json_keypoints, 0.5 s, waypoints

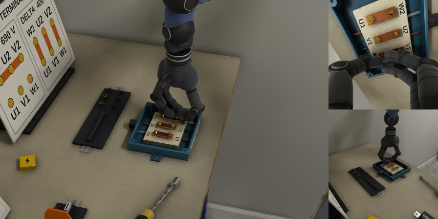R 670 -229 833, 0 -4 -100, 100 8 0, 0, tips 0 -11 160, 15 11 161, -15 7 158. Base. Camera -25 680 1718, 50 -62 -60, -77 -64 2
{"arm": {"points": [669.7, -224.1, 953.3, 659.6, -230.0, 833.4, 679.5, -228.4, 833.3], "thumb": [0.0, -11.5, 159.6], "index": [15.2, 11.5, 161.1], "middle": [-15.2, 6.7, 158.4]}, "base": [0.0, 0.0, 0.000]}

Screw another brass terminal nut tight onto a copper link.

{"arm": {"points": [671.6, -221.6, 957.4, 668.8, -235.9, 837.6, 682.4, -213.4, 837.4], "thumb": [0.0, -15.5, 158.6], "index": [15.2, 14.2, 159.9], "middle": [-15.2, 12.9, 159.4]}, "base": [-0.1, 0.2, 0.000]}
